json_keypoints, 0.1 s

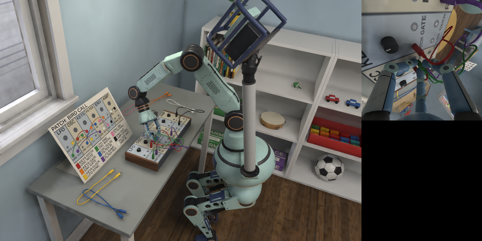R 365 88 828, -45 45 -77, -52 56 64, 12, tips 0 -19 148, 11 3 147, -11 3 147. Base. Camera 155 1247 1787, 6 -81 -58, -99 -12 7
{"arm": {"points": [418.9, 33.4, 920.0, 372.9, 78.9, 817.7, 356.3, 96.9, 838.1], "thumb": [0.0, -18.7, 147.8], "index": [10.7, 3.3, 146.6], "middle": [-11.5, 3.1, 146.7]}, "base": [0.0, 0.0, 0.000]}

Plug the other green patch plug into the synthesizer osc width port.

{"arm": {"points": [420.3, 32.4, 919.1, 371.2, 81.3, 820.6, 360.8, 92.5, 833.4], "thumb": [0.0, -17.0, 147.2], "index": [-4.1, -1.2, 138.8], "middle": [4.0, -1.9, 138.0]}}
